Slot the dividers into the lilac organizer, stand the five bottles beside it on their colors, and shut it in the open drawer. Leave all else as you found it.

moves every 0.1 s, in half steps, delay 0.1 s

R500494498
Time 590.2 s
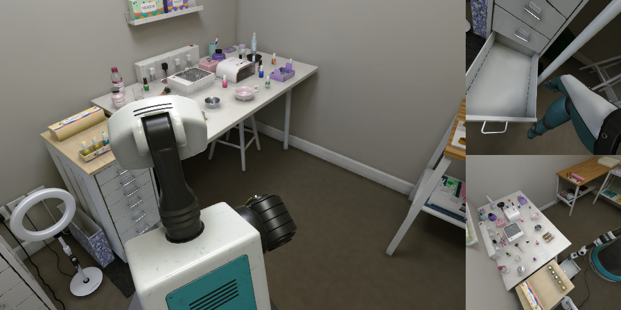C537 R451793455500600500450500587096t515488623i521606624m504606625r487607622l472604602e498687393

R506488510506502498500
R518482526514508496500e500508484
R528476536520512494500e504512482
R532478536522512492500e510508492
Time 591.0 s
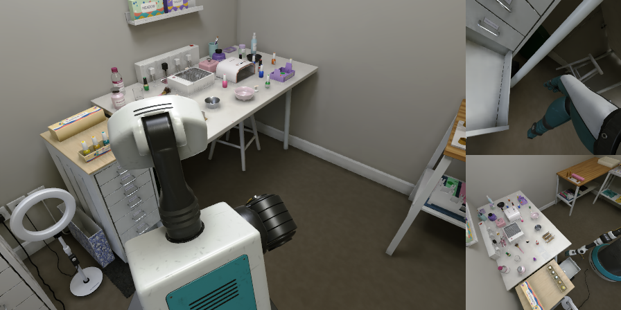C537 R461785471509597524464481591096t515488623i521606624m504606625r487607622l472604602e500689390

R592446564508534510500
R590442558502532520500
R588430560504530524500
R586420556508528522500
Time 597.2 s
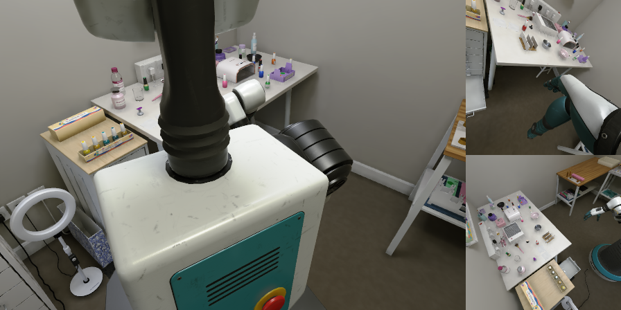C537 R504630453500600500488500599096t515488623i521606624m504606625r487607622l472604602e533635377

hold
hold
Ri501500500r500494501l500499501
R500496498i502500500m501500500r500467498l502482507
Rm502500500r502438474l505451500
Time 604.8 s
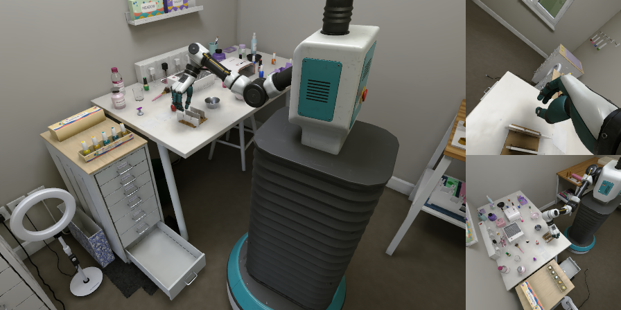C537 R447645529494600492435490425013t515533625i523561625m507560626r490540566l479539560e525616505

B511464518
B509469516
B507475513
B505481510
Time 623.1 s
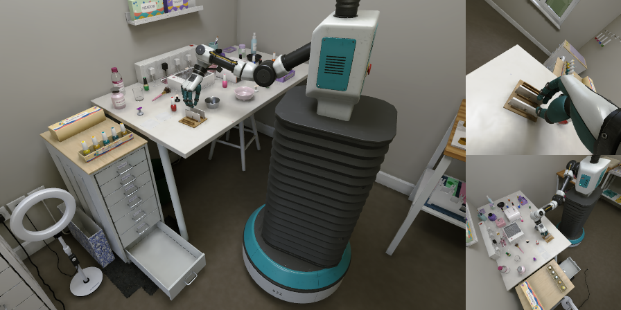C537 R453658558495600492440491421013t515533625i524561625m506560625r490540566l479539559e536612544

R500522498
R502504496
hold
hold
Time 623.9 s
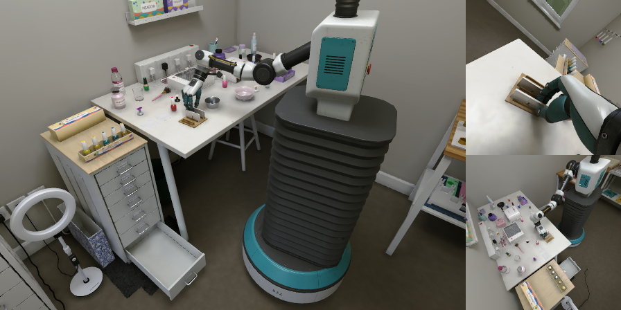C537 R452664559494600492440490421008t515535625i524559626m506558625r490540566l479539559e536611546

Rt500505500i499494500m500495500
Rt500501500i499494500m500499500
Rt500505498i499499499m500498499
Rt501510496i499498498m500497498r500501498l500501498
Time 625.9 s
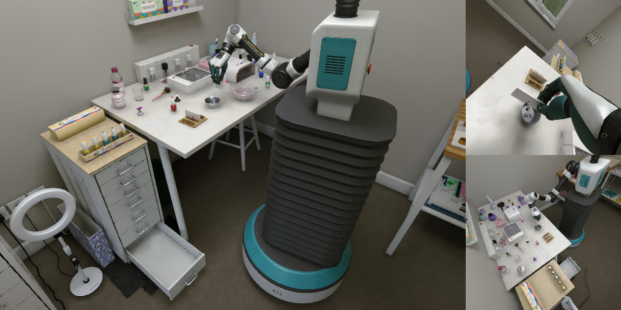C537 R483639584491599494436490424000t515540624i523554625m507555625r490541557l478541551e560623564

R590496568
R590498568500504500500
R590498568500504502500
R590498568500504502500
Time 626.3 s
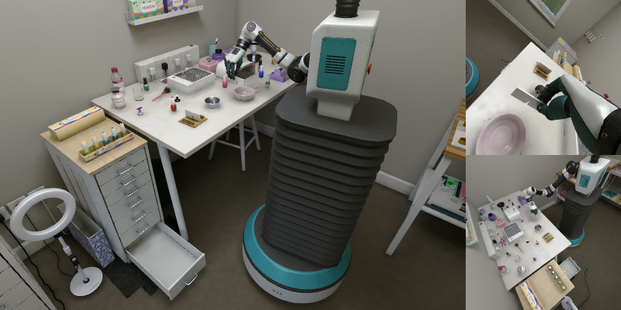C537 R504639600491599495434490426000t515540624i523554625m507555625r490542556l478542551e580622579

R590496566502504502500
R590496566
R590496566502504500500
R590496570500504500500
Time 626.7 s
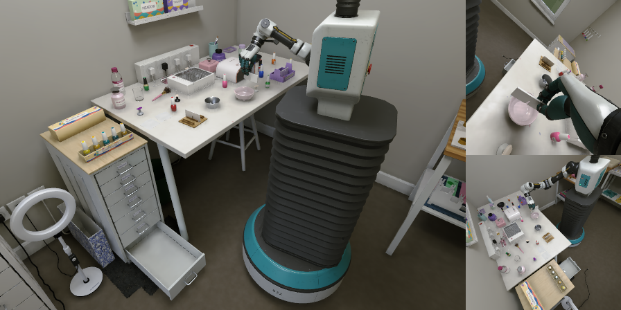C537 R522639614489599497432490427000t515540624i523554625m507555625r490542556l478542551e602612591

R590496568500504502500
R590496568502504502500
R592496568502504500500i500496499m499494497r500501500
R590496568502504500500
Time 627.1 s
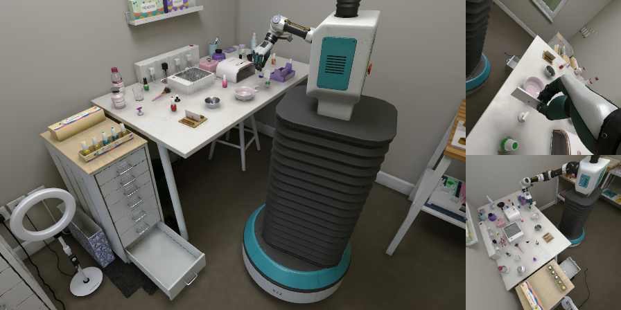C537 R540639629488599498430490429000t515540624i523554625m507555625r490542556l478542551e619596597

R588498566502504502500
R584498562502504502500
R572496552
R552496536500502500500
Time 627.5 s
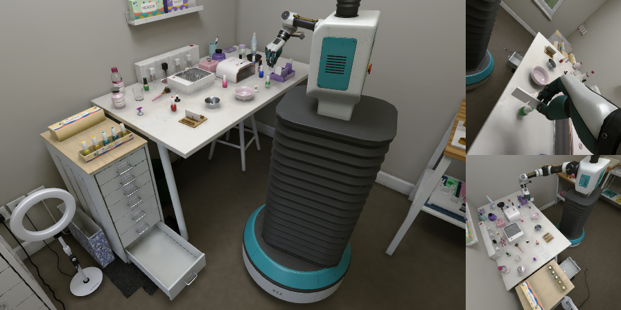C537 R557640643487599499428490431000t515540624i524554626m506554625r490543556l478542551e626584600

R526496514
hold
hold
hold
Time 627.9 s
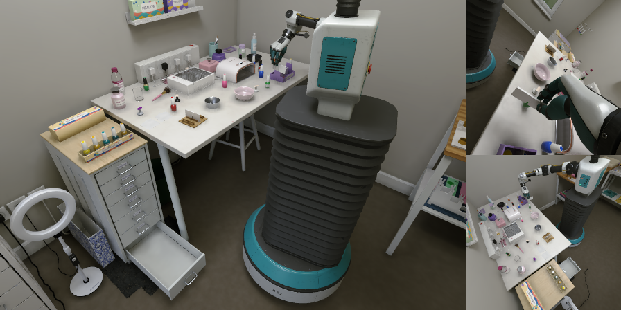C537 R562639646487599499428490432000t515540624i524554626m506554625r490543556l478542551e626583600

hold
hold
R500496496
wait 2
B500499500
B499494501
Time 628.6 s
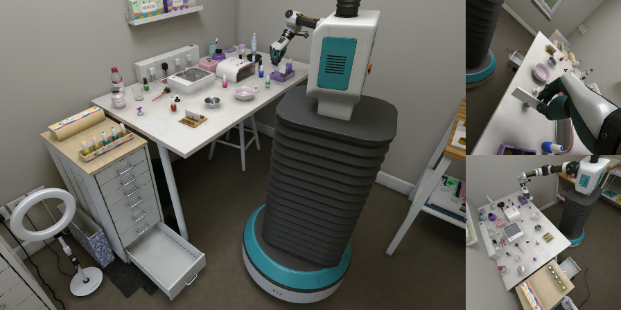C537 R562639646487599499428490432000t515540624i524554626m506554625r490543556l478542551e626583600

B497487503
B496480505
B495474506
B494468508
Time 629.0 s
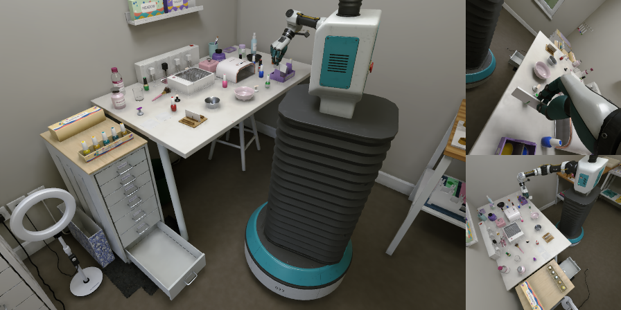C537 R564639650487599499428490431000t515540624i524554626m506554625r490543556l478542551e628583604

B494464509
B493461509
B493459509
B492458510
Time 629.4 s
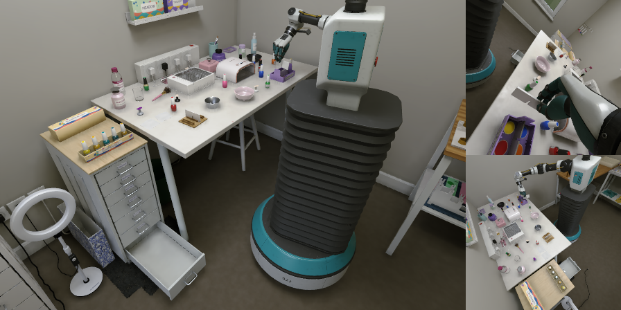C537 R569640664487599498430490429000t515540624i524554626m506554625r490543556l478542551e634583617

B493458510
B493460510
B493462509
B493465508
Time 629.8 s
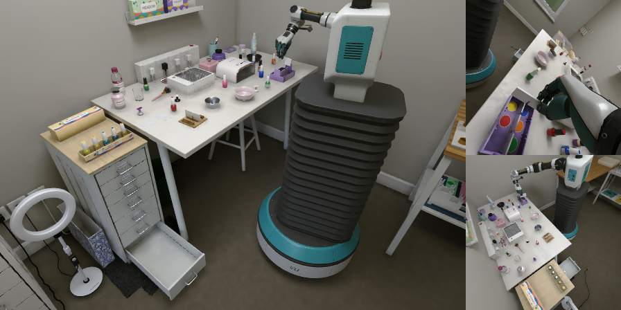C537 R574640678487599498432490427000t515540624i524554626m506554625r490543556l478542551e640583634

B495470507
B496476506
B497482504
B498489503
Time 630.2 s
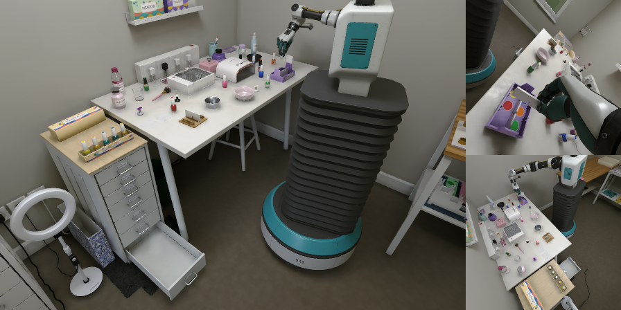C537 R578640688487599498434490426000t515540624i524554626m506554625r490543556l478542551e645583646

B499496501
hold
hold
hold
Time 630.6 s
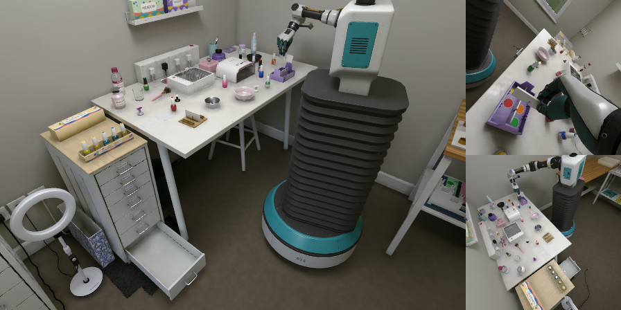C537 R578639689487599498434490425000t515540624i524554626m506554625r490543556l478542551e646583648

hold
R504520502500496500500
R504540502502494500500
R502550502500492500500
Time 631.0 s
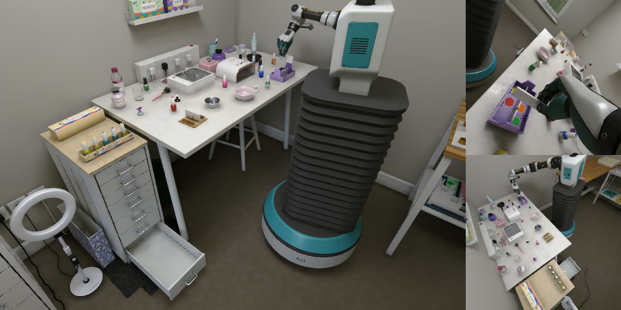C537 R579642689487599497435490424000t515540624i524554626m506554625r490543556l478542551e645585648

R502544502502492498500
R500528498
hold
hold
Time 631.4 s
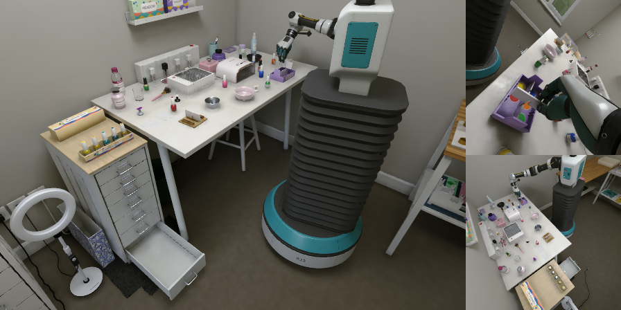C537 R579651690488599498438491422000t515540624i524554626m506554625r490543556l478542551e639594646

hold
hold
R502496496500500502500
R502500496502500504500
R502506496m500496498
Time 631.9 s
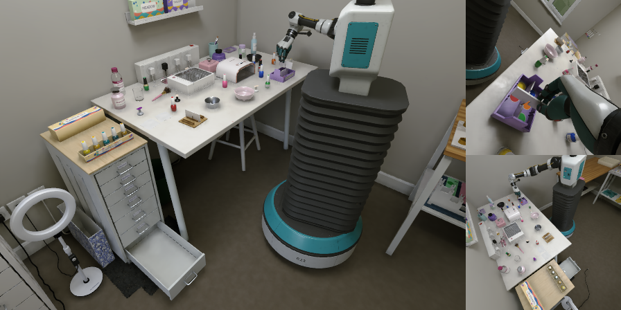C537 R579650690488599498439491422000t515540624i524554626m506554625r490543556l478542551e639594646

R502512496502500502500
R500514496
R500514496
R500512496
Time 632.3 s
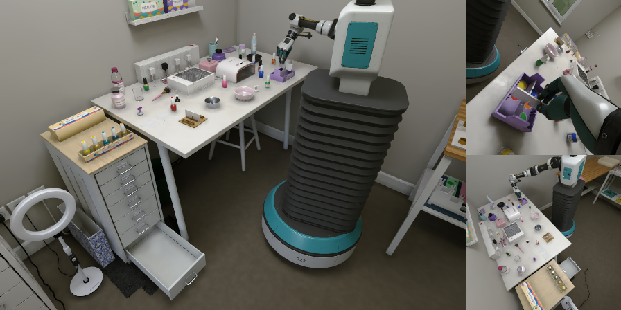C537 R579653690486599499439490422000t515540624i524554626m507555625r490543556l478542551e639594646

R500510496
R502504496
R504500496
R504500498498500496500
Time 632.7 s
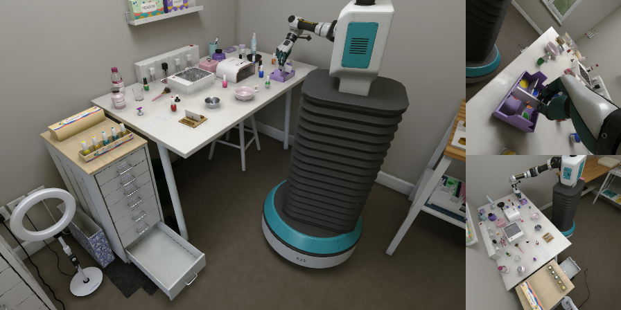C537 R579656690486599499439490422000t515540624i524554626m507555625r490543556l478542551e638596645

R500504500494500492500
R496506500492500490500
R494506498492500490500
R496510496
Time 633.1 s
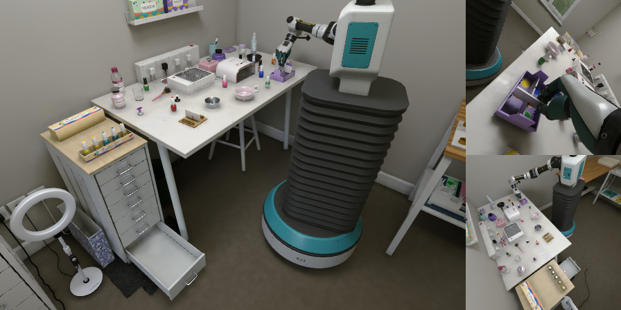C537 R579657690490599495438490422000t515540624i524555626m507554625r490543556l478542551e632599645

R498518496
R502520496500500498500
R502518496
R502510496
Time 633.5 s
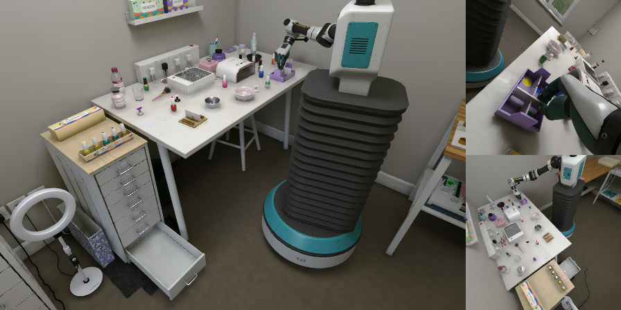C537 R578661690493599493438490422000t515540624i524555626m507554625r490543556l478542551e625601644

hold
hold
hold
hold
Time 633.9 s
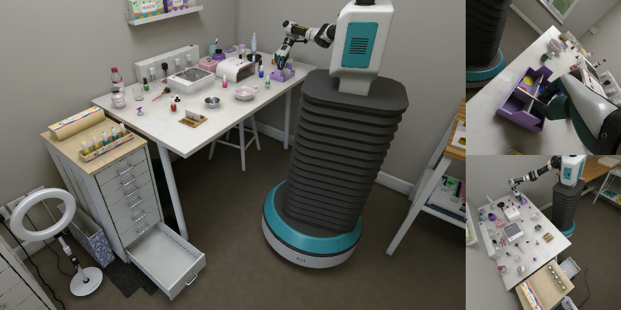C537 R578663690494600493438490422000t515540624i524555626m507555625r490543556l478542551e623601644

hold
R504492494
hold
hold
hold
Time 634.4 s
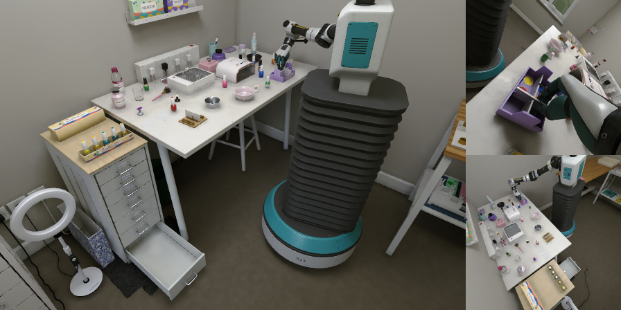C537 R578663690494600493438490422000t515540624i524555626m507555625r490543556l478542551e624601644

hold
hold
R500498496500498496500
R498502496502498494500
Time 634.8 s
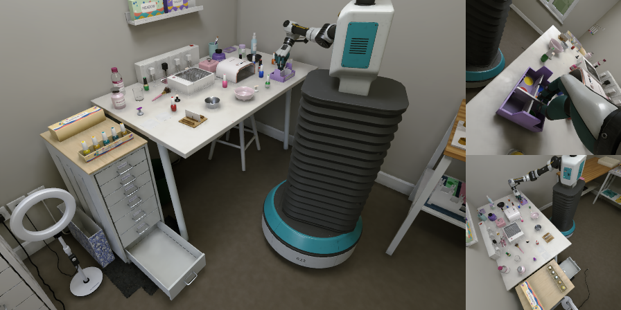C537 R578663690494600493438490422000t515540624i524555626m507555625r490543556l478542551e624601644

R498500494502498494500
hold
hold
hold
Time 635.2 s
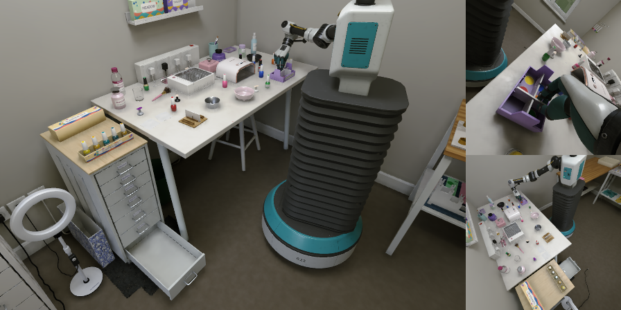C537 R578664690497600493439493421000t515540624i524555626m507555625r490543556l478542551e622601643

Rt500504499i499498499m500498499
Rt499500500i500499500m500499500
Rt500498500i500502500m500502500
Rt500496500i500504500m500505500
